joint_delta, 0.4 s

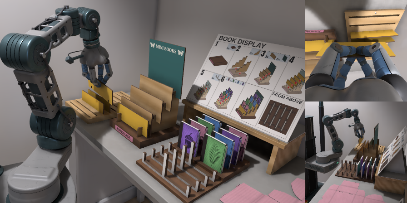R joints -58 14 -30 111 23 82 -33, 356 277 165, 24 15 -96, 57 78 27, 5, tips 0 -12 156, 13 0 156, 0 12 157, -12 0 156. Torso joints 378. Base. Camera 2 -690 492, 50 79 -36, 86 -51 8

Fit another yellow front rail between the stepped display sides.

R651501463446455563399495t500521487i468500475m500467474r532500476 B500500500
